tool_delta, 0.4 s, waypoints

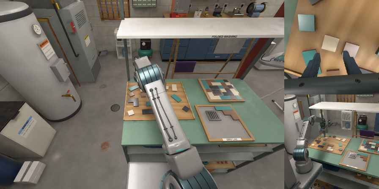R -10 650 712, 5 100 3, 49 0 -87, 48. Base. Camera 717, 0 72 69, 100 0 0

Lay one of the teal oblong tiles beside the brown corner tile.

R450441510501500491500 B500500500
